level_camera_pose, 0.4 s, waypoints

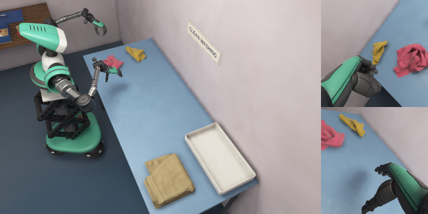R -347 1354 1404, -2 100 -1, 76 2 65, 96, tips 15 -12 123, 21 106 124, 4 107 125, -13 107 121, -28 104 102. L -507 1297 1905, 0 100 0, -100 0 -1, 28, tips 15 -25 124, 21 -68 126, 4 -68 125, -13 -69 122, -27 -71 110. Base. Camera 2320, 2 77 63, 100 -2 0
R413838601498600499576502565096t500500500i500500500m500500500r500500500l500500500 L373824726500600500400500499028t500500500i500500500m500500500r500500500l500500500 B500500500

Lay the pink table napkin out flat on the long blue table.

Lt500501500m500499500 B501524500
